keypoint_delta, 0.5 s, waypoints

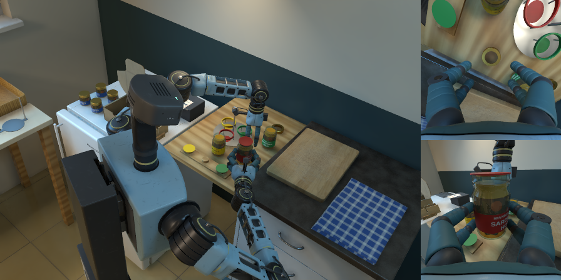R 175 995 1107, 8 0 100, 100 0 -8, 50, tips 18 -32 130, 19 34 131, -19 34 131, -19 -32 131. L 222 1036 1270, -1 100 0, 16 0 99, 64, tips 19 40 131, 19 -40 131, -19 -40 131, -19 40 131. Base. Camera 1158, 3 64 77, 100 -5 0

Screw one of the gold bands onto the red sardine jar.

R500500500515499499486499501t500540481i500442462m500442463r500555464 L499577500483499506519500495t500500500i500500500m500500500r500500499 B500500500
